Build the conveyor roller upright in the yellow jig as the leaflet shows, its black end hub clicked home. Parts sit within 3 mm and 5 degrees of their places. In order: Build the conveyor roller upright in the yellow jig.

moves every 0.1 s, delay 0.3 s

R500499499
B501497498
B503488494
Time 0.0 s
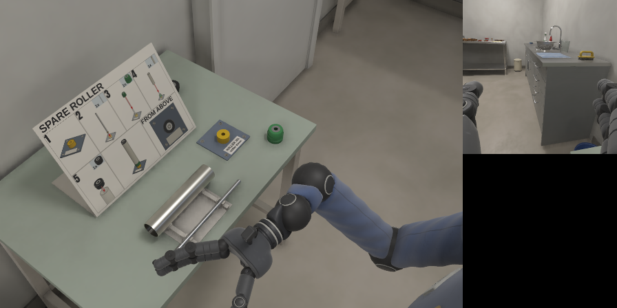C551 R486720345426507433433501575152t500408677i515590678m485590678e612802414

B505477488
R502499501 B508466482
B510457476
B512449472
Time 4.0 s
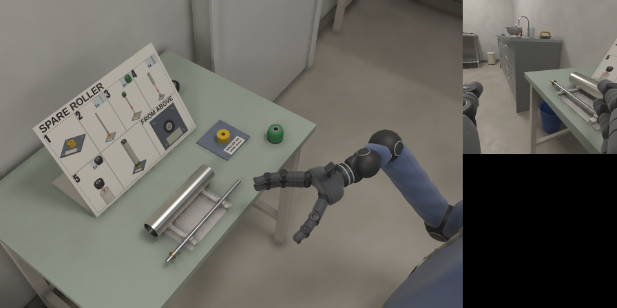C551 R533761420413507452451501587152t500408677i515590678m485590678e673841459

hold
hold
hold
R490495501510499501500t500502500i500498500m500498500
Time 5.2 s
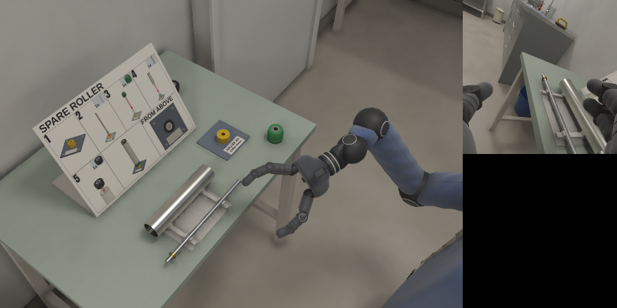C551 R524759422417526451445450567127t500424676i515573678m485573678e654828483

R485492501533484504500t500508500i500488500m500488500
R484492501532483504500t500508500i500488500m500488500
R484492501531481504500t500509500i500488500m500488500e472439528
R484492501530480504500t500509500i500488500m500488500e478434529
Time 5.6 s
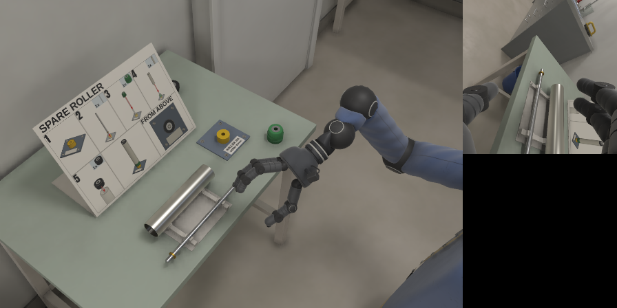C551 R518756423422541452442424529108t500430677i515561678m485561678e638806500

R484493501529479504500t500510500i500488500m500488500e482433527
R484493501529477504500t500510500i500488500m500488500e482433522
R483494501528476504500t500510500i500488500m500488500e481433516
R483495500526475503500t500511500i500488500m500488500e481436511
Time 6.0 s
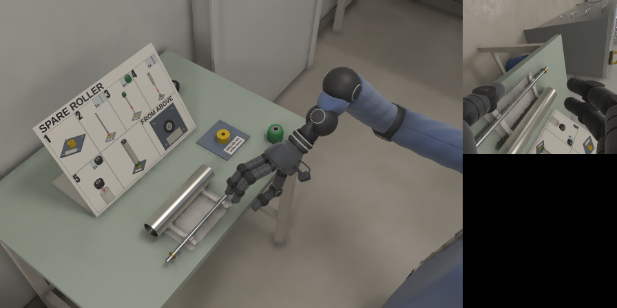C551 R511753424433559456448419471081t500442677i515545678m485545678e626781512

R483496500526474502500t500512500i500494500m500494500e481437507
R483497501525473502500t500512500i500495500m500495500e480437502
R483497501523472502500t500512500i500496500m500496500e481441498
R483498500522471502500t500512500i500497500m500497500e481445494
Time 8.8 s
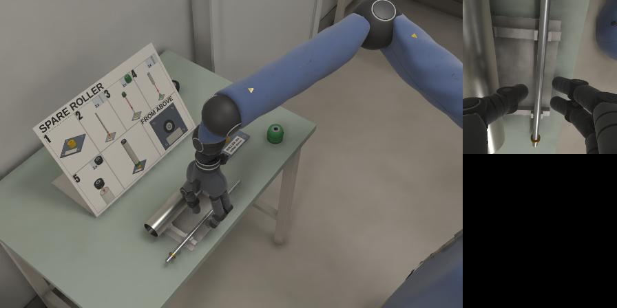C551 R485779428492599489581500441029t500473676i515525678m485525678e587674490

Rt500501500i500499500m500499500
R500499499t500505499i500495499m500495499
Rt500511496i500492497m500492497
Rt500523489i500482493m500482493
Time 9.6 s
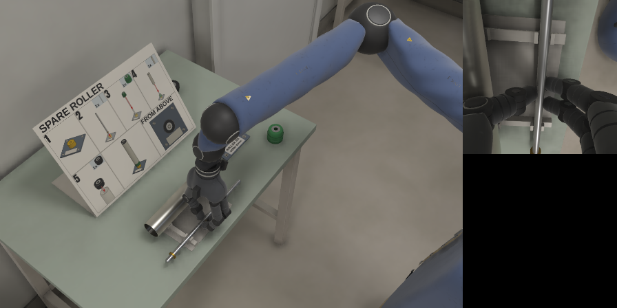C551 R485784428492599489581500441006t500486673i515514675m485514675e586678490

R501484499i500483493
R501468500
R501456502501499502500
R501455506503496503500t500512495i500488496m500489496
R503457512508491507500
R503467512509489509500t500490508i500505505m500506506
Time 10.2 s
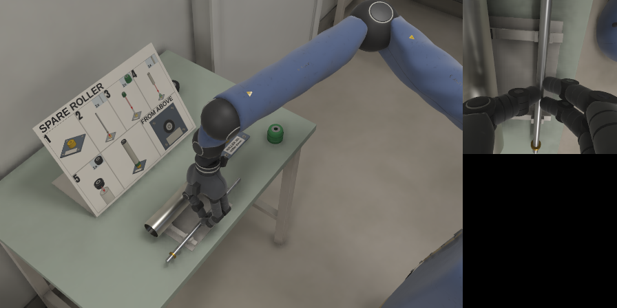C551 R485778428492599489581500441000t500497668i515507673m485507672e587674490

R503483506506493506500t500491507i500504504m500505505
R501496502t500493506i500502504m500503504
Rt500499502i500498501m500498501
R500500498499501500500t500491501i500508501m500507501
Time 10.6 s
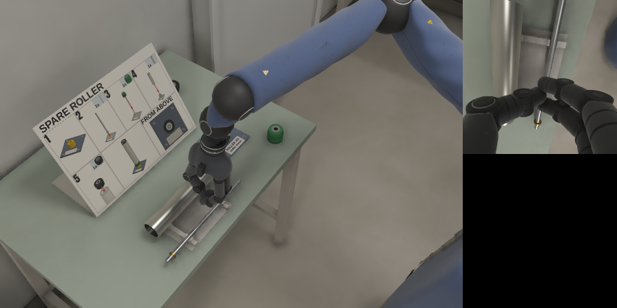C551 R486761432484599497586513451000t500496671i515507675m485507674e594661490

R500503495496502499500t500483500i500517500m500516500
R499507494493504498500t500483500
R498510493490506498500m500511500
R498510493489507498500i500505500
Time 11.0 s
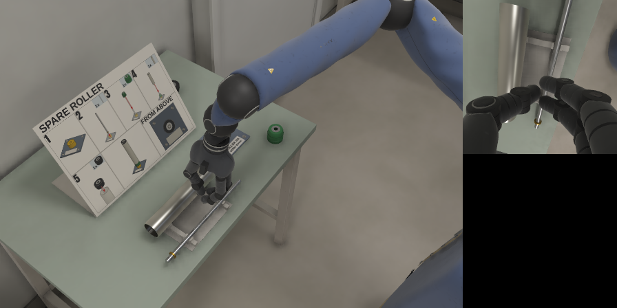C551 R486760433482598498587515452000t500489676i515509678m485510678e595661490

R499509493490506498500
R499507494492504498500
R500503497496502499500
hold
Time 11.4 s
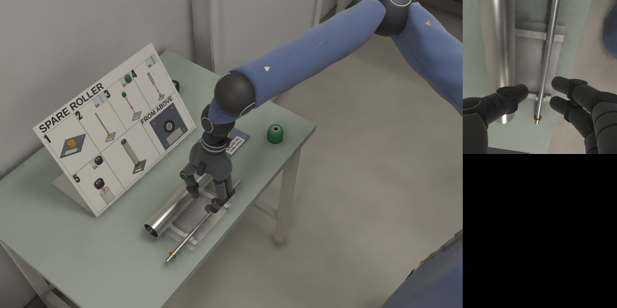C551 R486764430484598487583506444031t500472676i515526678m485526678e594669495

hold
hold
R500500499
hold
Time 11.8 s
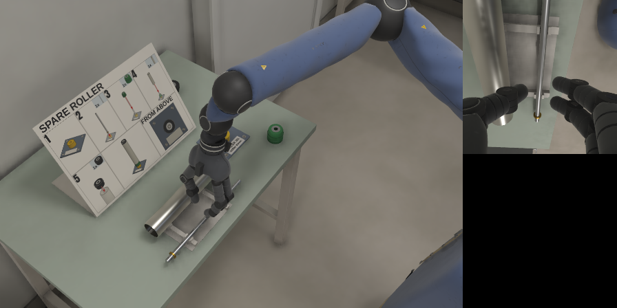C551 R485766429485597480581500441032t500472676i515526678m485526678e594674497

R500499498
hold
R500499498
hold
hold
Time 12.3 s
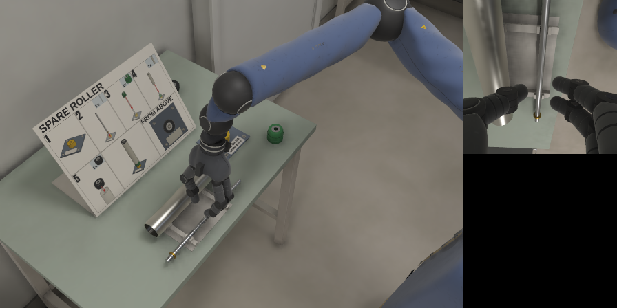C551 R485766429485597480581500441032t500472676i515526678m485526678e594674497

R500511499504501497500
R501524498508501494500
R500531497507500494500
R500531498505500496500t500504500i500497500m500497500
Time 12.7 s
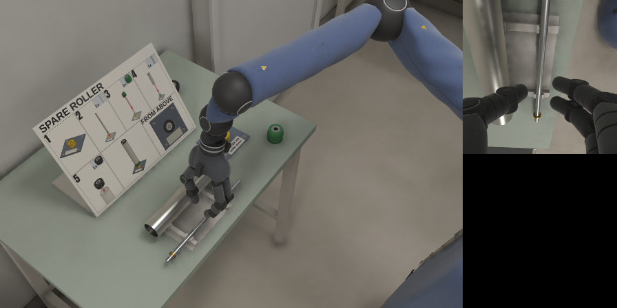C551 R485767429486597481581500441032t500472676i515526678m485526678e594674497

R501526500t500506499i500495499m500495499
R501519500t500502500i500497500m500497500
R501510499t500507498i500494498m500494498
Rt500499500i500500501m500501500
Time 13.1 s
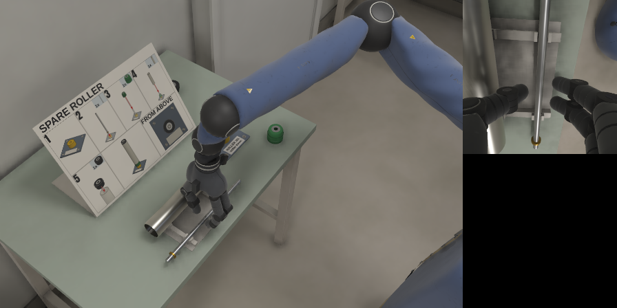C551 R486780429493599489580499440029t500474676i515525678m485525678e587676490

Rt500499501
Rt500501501i500498501m500498501
Rt500503501i500495500
Rt500504500i500494499
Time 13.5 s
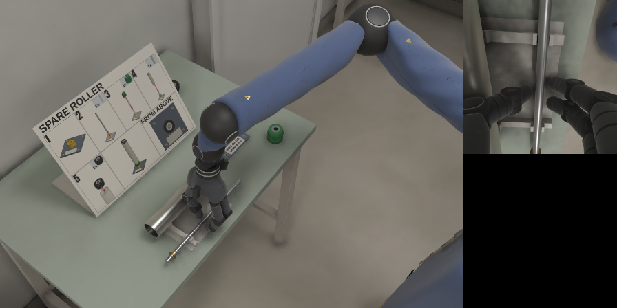C551 R486784429493599490580500440021t500478675i515521678m485521677e585679490

Rt500505500i500494500m500495500
Rt500505500i500495500m500495500
Rt500505500i500495500m500495500
Rt500505500i500495500m500495500
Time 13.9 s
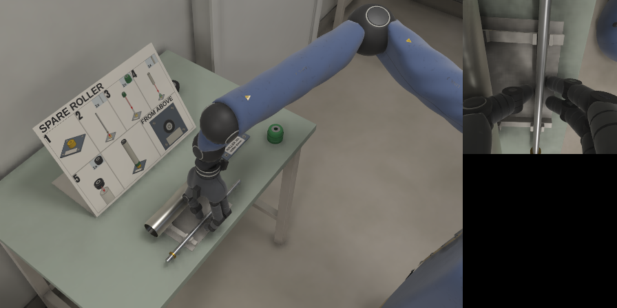C551 R486784429493599490580500440016t500480676i515518678m485519678e586679490

Rt500501500i500499500m500499500
Rt500511495i500491496m500492496
Rt500522489i500483492m500483492
Rt500530483i500476488m500477488
Ri500477489m500478490
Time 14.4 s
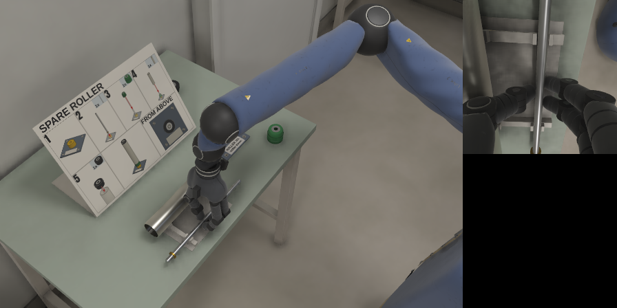C551 R486783429493599490580500440009t500483677i515514679m485515679e586679490

Rt500528485m500477490
hold
hold
hold
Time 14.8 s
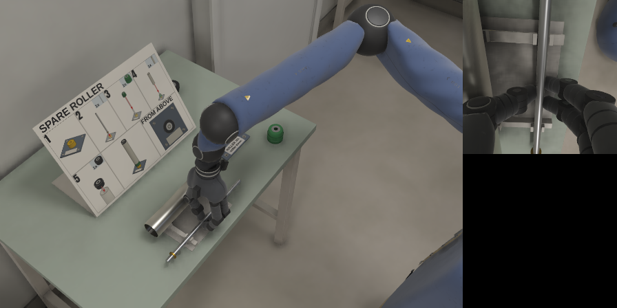C551 R486784429493599490580500440005t500486676i515513678m485514677e585679490

hold
R501497500
R501496500
hold
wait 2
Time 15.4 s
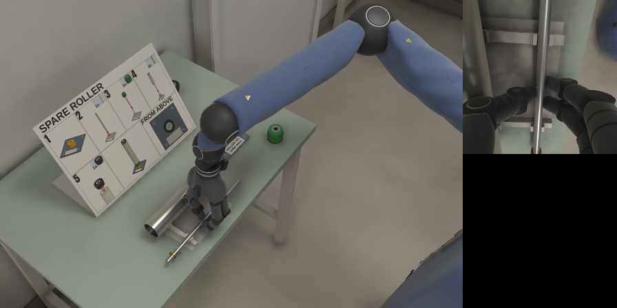C551 R486783429493599490580500440005t500486676i515513678m485514678e586679490

R500494499
R500490499
R500484499
R501482500
R501486500
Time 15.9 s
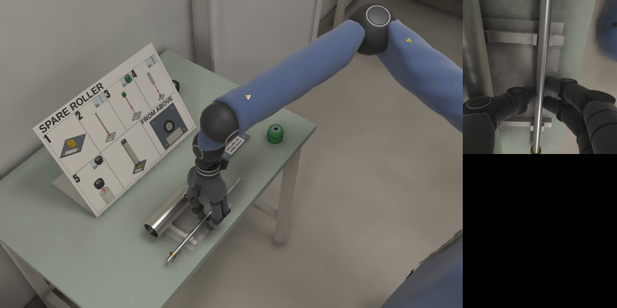C551 R486783429493599490580500440005t500486676i515513678m485514678e586678490

hold
R500497499
hold
R500495499e502494499
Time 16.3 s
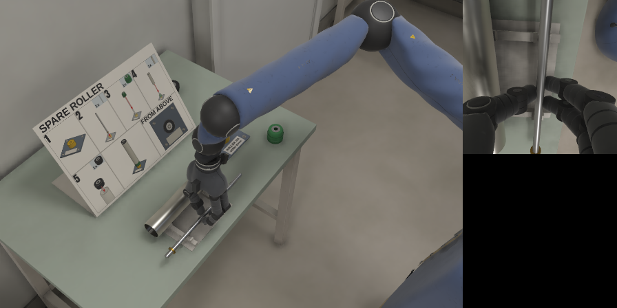C551 R486777429493599490580500440005t500486676i515513678m485514678e587675490

R501482500e506475493
R501467502502498502500e511462491
R503457508506492507500e518459495
R506456514510487511500e526460501
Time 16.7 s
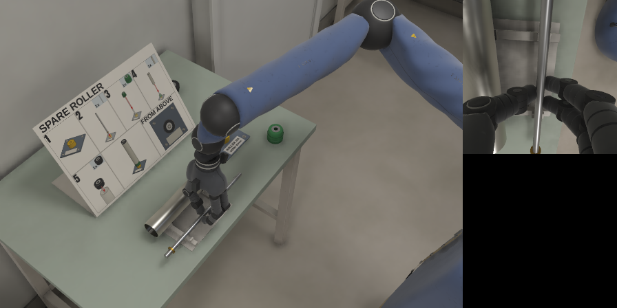C551 R486776429493599489580500440005t500486676i515513678m485514678e587674489

R507459519514484513500
R508464520516482514500
R507469520517482513500
R507471523518482512500
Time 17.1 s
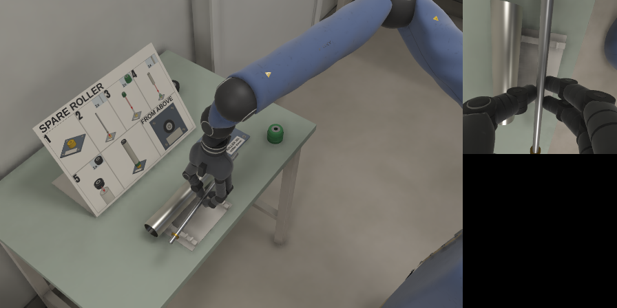C551 R487759433482598498587515452005t500486676i515513678m485514678e594657487

R507473524520483511500
R508474526521484510500
R508476527522484509500e524483504
R508478528522485508500
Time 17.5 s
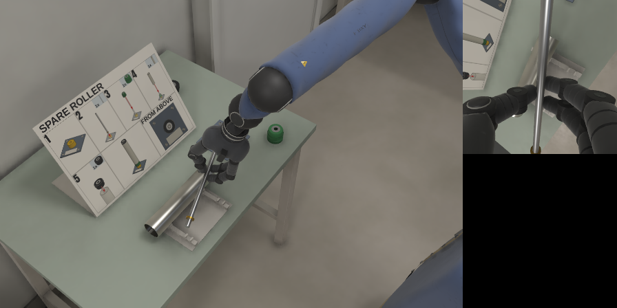C551 R489747443463592515590539483005t500486676i515513678m485514678e607642488

R508481530523486508500
R507482530524487507500
R508483531525487506500
R507486531525489505500e515488498
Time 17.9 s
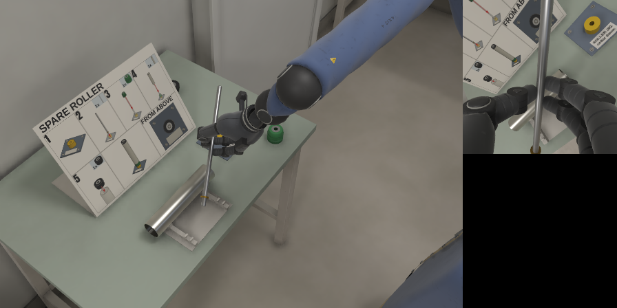C551 R492737456447578532584551517005t500486676i515513678m485514678e618633489

R507488533526490504500e511490497
R507491534527491504500e507493498
R507493535527492504500e503497499
R506497535527494503500e498501499
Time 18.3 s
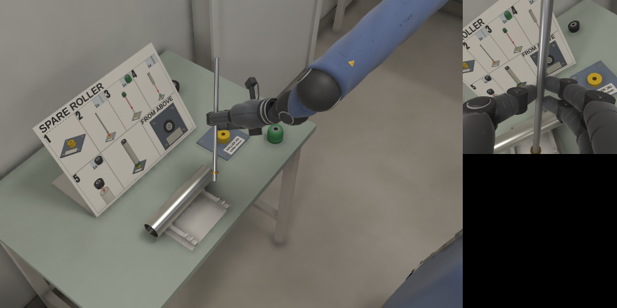C551 R494730470434559546574545550005t500486676i515513678m485514678e626627488

R506501536528495502500e491505499
R505506536528496502500e486509500
R505514535524498501500t500527486m500476488
R505523532519499501500
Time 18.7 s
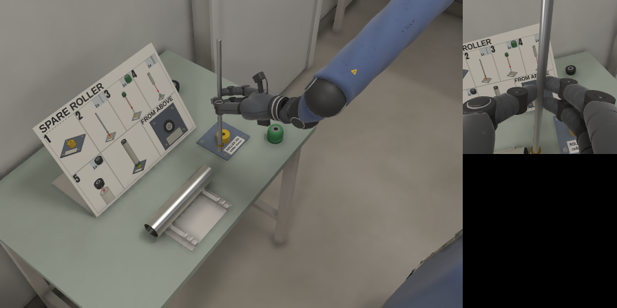C551 R497727486426535557566524571005t500486676i515513678m485514678e628625487

R503527520511500501500
R502526507
R500515499
R500504497
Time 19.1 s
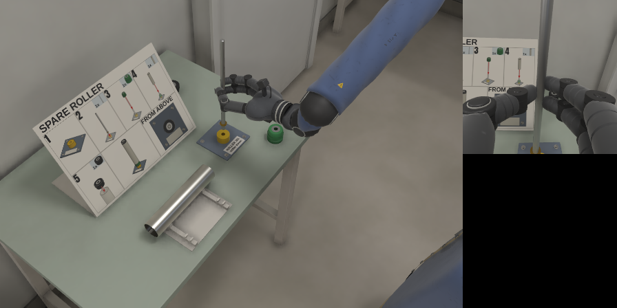C551 R499734500423515562563501578005t500486676i515513678m485513678e622630488

hold
hold
hold
hold
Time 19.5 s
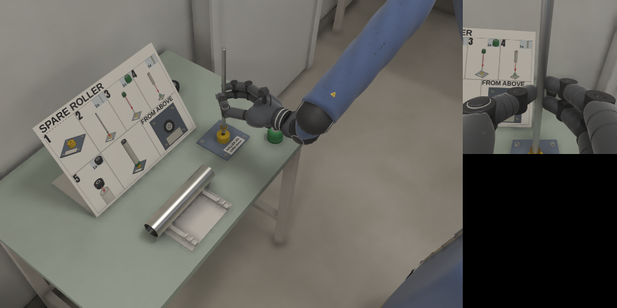C551 R499740501423514562563500578005t500486676i515513678m485513678e617635490

R499499498
R498499498
R499499498
hold
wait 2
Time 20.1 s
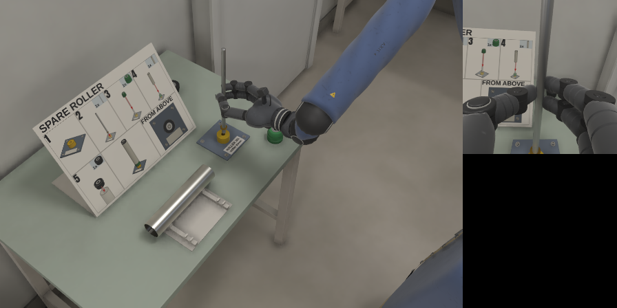C551 R499740501423514563563501577005t500486676i515513678m485513678e617636490

R500501500
R500503502
R500504502
R499504501
R498504500
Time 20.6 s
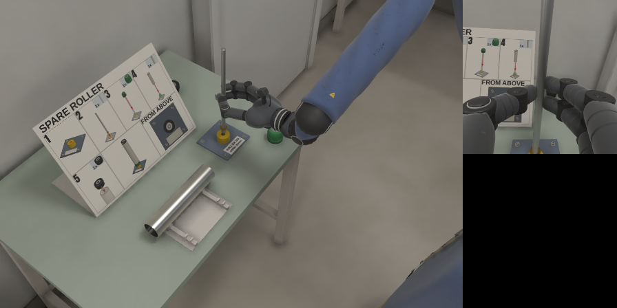C551 R499741501423514563563500577005t500486676i515513678m485513678e617636490

R498504499e495503499
R498504499
R499503499
R500504499t500526486i500476488
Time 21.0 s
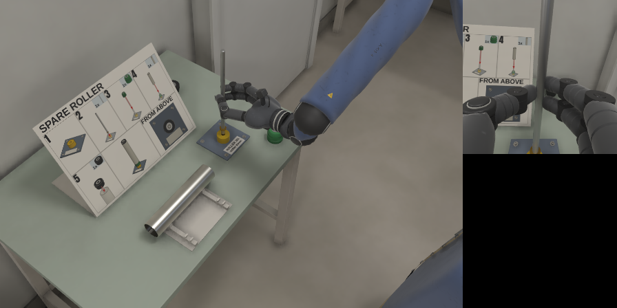C551 R498743503423514563563501577005t500486676i515513678m485513678e616637491

R501507498
R500507498
Rt500528485i500477489m500478490
hold
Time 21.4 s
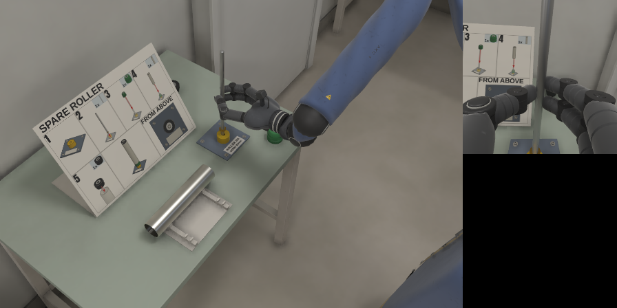C551 R498744503423513563563501577005t500486676i515513678m485513677e615638491

hold
R500500499
R501493498
R503489496
R505486494
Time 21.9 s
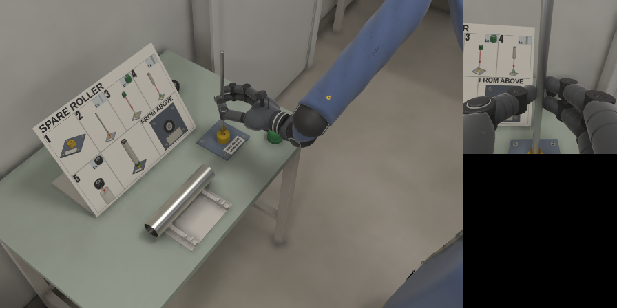C551 R498744503423513563563501577005t500486676i515513678m485513677e615638491

R504490495
hold
hold
hold
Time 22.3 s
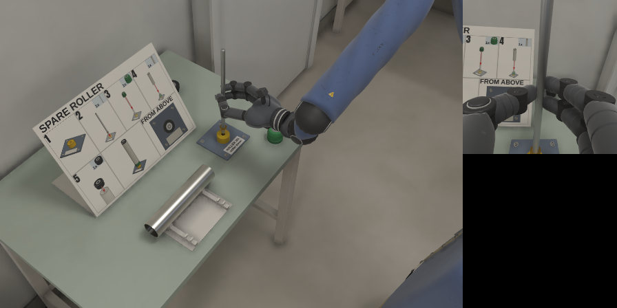C551 R499741502423514563563501577005t500486676i515513678m485514678e617636491

R499501498
R499503498
R499504499
R498504500
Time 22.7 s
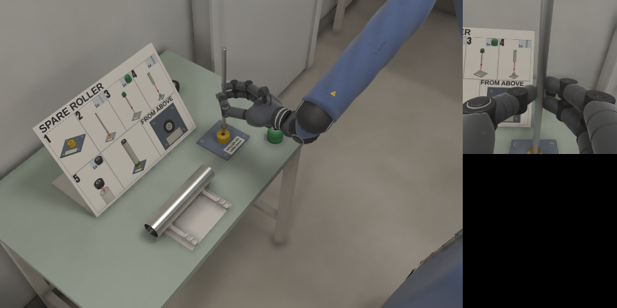C551 R499740502423514563563501577005t500486676i515513678m485514678e618635490

R498504500
R498504499
R499503499
R499503500
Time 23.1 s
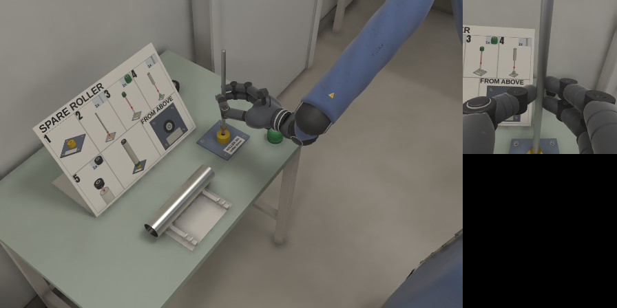C551 R499742502423514563563501577005t500486676i515513678m485514678e616637491

R500504499
R500507498
R500507498
hold
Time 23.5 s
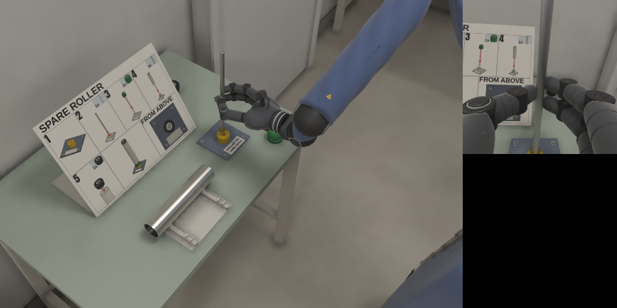C551 R498744502423514563563501577005t500486676i515513678m485514678e615638491

hold
R500500499
R501493498e505492496
R503489496e506490495
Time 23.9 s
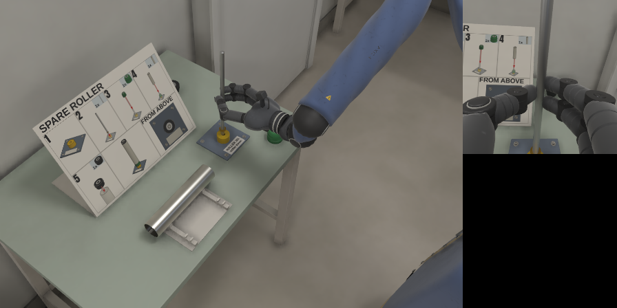C551 R498744502423513563563501577005t500486676i515513678m485514678e615639492

R505486494
hold
R501495498
hold
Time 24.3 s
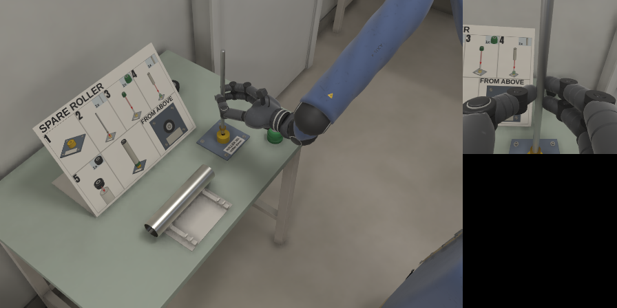C551 R499742502423514563563501578005t500486676i515513678m485514678e616636490

hold
R499500498
R499503498
R498504499
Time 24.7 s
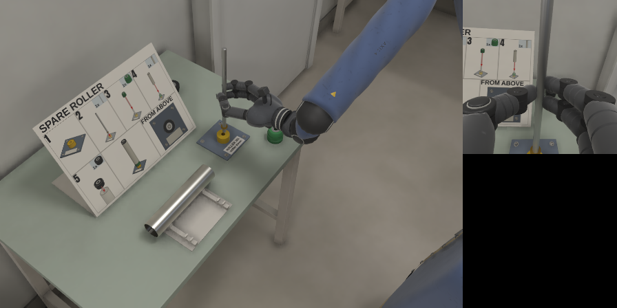C551 R499740502423514563563501577005t500486676i515513678m485514678e618635490

R498504500
R498504500
R499504500
R499503500
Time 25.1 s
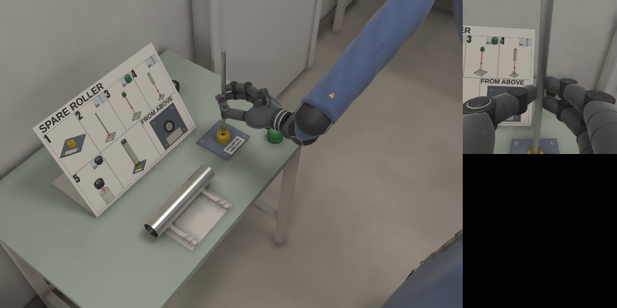C551 R499742502423514563563501577005t500486676i515513678m485514678e616636490

R499503500
R499504499
R500506498
R500507498
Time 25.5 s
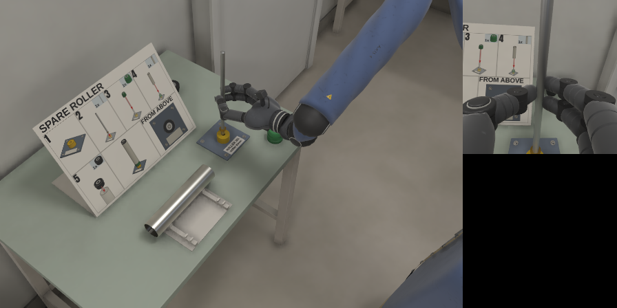C551 R498744502423514563563501577005t500486676i515513678m485514678e616638491

hold
R500506498
hold
hold
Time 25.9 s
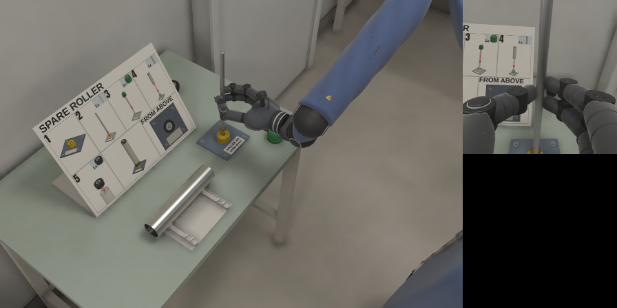C551 R498744502423513563563501577005t500486676i515513678m485514678e615638491

R500500499
R501493498
R503489496
R505486494
R504490495
hold
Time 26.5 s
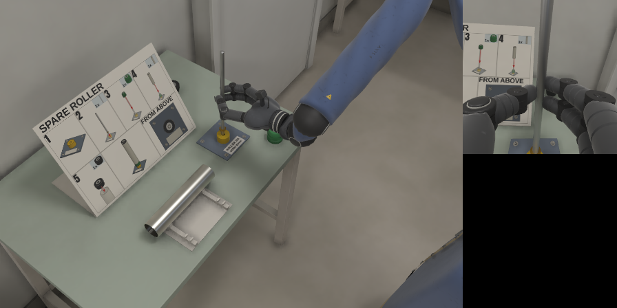C551 R498743503423514563563501577005t500486676i515513678m485514678e616638491

hold
hold
R499501498
R499503499
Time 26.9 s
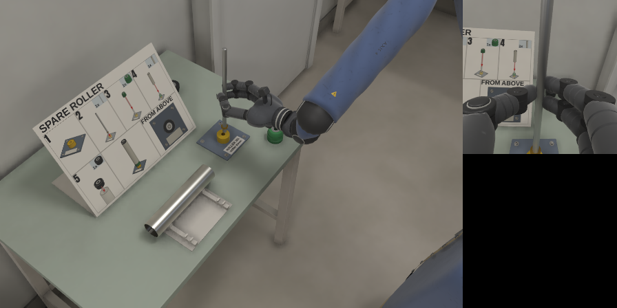C551 R499740501423514563563501577005t500486676i515513678m485514678e618635491

R498504500
R498504500
R498504499
R499504500
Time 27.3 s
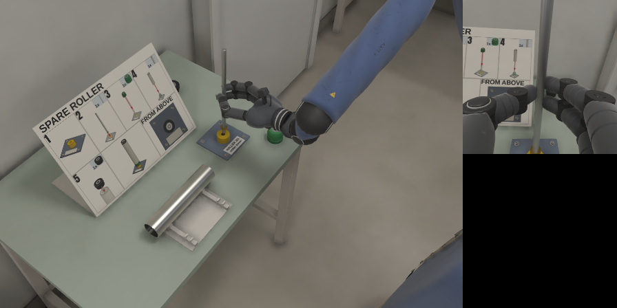C551 R499741501423514563563501577005t500486676i515513678m485514678e617636491

R499504500e496502499
R499503500
R499504498
R500507498
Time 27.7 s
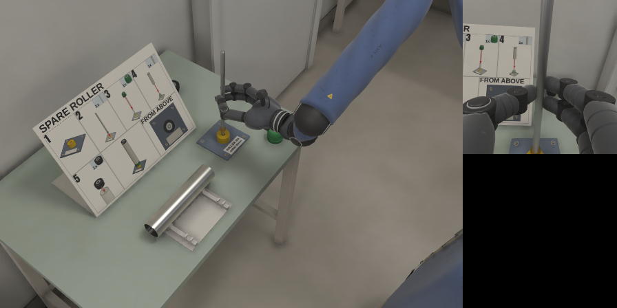C551 R498743502423514563563501577005t500486676i515513678m485514678e616638491

hold
hold
hold
R500502499
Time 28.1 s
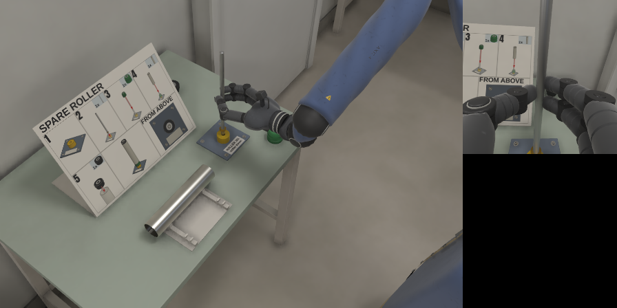C551 R498744502423513563563501577005t500486676i515513678m485514678e615638491

R501497498
R501496498
R501496497
hold
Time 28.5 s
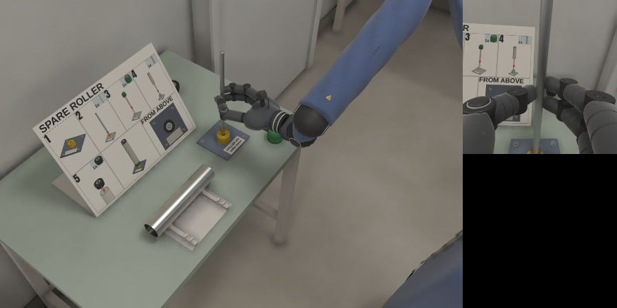C551 R498744503423513563563501577005t500486676i515513678m485514678e615638491

hold
R500498499
hold
hold
